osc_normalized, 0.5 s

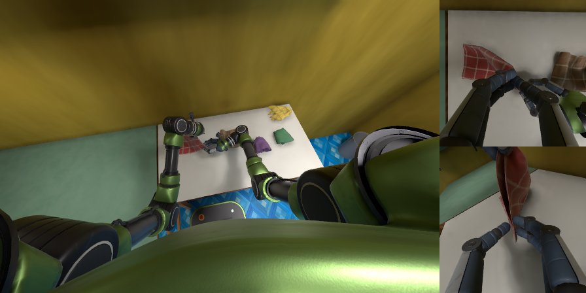R 504 -2 65, 25 88 -40, 90 -37 -25, 7, tips 0 -13 146, 12 9 147, -12 13 147. L 541 36 163, 38 5 -93, -4 -100 -7, 0, tips 0 6 145, 12 -2 148, -12 -3 147. Base. Head -11 63. Camera 96 -12 853, 44 -9 -89, -19 -98 0

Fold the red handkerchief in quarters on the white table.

[0.022, -0.019, -0.009, 0.000, 0.000, 0.000, 1.00, 0.000, 0.048, 0.002, 0.000, -0.041, 0.004, 0.000, -0.048, 0.002, 0.000, 0.000, 0.000, 0.000, 0.000, 0.000, 1.00, 0.000, 0.000, 0.000, 0.000, 0.000, 0.000, 0.000, 0.000, 0.000, 0.000, 0.000, 0.000, 0.000, 0.000]
